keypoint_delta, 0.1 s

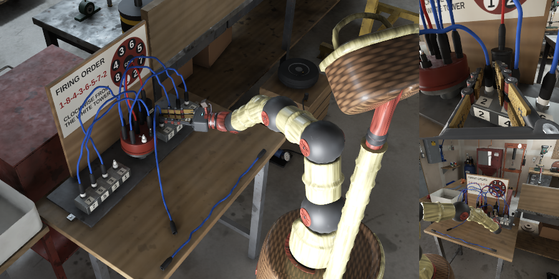R -177 1331 1478, -97 8 21, 21 0 98, 25. Base. Camera 1440, 0 70 71, 100 0 0

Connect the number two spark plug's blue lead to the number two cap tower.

R529482488501504496499500496 B500500500
